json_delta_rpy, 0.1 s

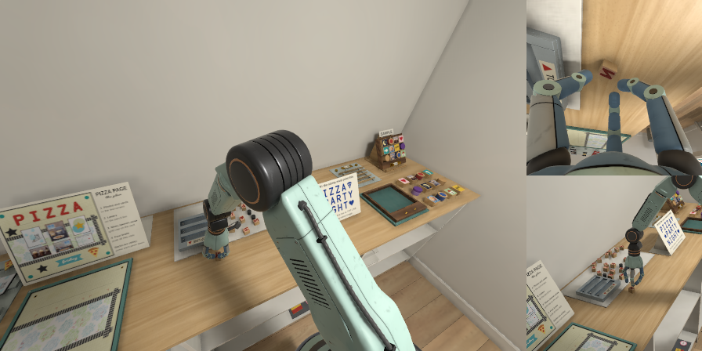R 449 214 62, -1 17 -99, -97 23 5, 32, tips 0 -43 147, 12 7 146, -12 7 146. Base. Camera 49 177 736, 73 -30 -62, -38 -93 0

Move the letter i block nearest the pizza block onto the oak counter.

{"arm": {"position": {"x": 9.4, "y": -5.3, "z": 1.6}, "rotation": {"roll": 0.0, "pitch": 0.7, "yaw": -6.4}}}
